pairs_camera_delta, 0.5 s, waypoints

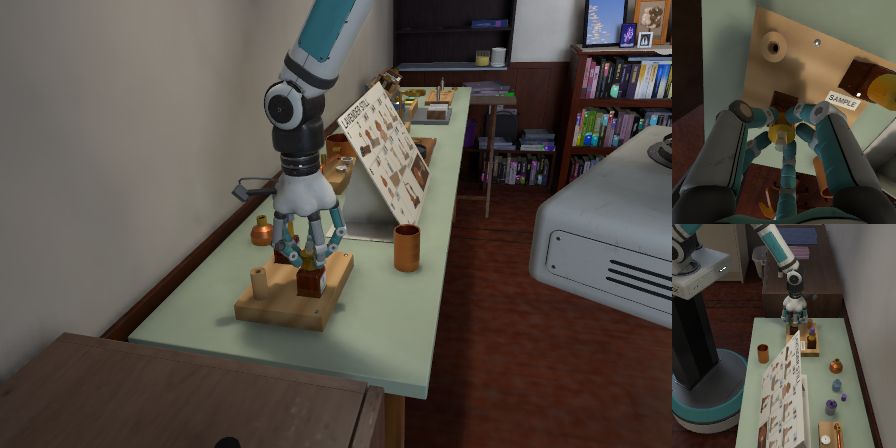R -45 50 806, 6 90 44, 78 -32 54, 31, tips 0 -24 146, 19 -10 145, 18 13 145, -8 24 145, -26 -2 146. Base. Camera 1258, -5 -90 -44

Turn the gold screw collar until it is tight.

position x=+0 y=+0 z=+0 rotation rx=-1.2 ry=-12.0 rz=-6.0 grip=+7 thumb thumb_x=+0 thumb_y=-3 thumb_z=+0 index index_x=+6 index_y=+1 index_z=+1 middle middle_x=-1 middle_y=+9 middle_z=+1 ring ring_x=-8 ring_y=-2 ring_z=+2 little little_x=+0 little_y=-6 little_z=+0 | base forward=+0 left=+0 turn_left=+0.0
